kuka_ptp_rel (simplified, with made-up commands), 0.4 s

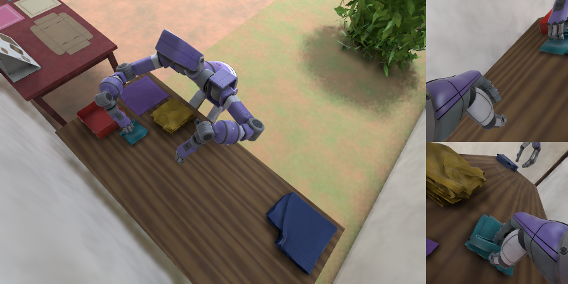R joints 110 35 -58 80 99 -86 -48, 578 -102 39, 0 -3 -100, 0 100 -3, 20, tips 15 31 124, 21 66 125, 4 65 125, -13 61 121. L joints 132 79 -69 111 92 -78 14, 508 317 162, 0 0 -100, -94 34 0, 31, tips 15 -24 124, 21 -70 126, 4 -70 125, -12 -70 121. Torso joints 248. Base. Camera 774 669 1196, -37 -26 -89, -67 74 6

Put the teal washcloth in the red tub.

R: PTP_REL {A1 4.67, A2 -0.94, A3 -3.28, A4 -0.62, A5 -4.03, A6 -6.35, A7 2.41}
L: PTP_REL {A1 0.02, A2 -0.03, A3 0.00, A4 0.02, A5 -0.02, A6 -0.02, A7 0.05}
L: GRIP(31.1)
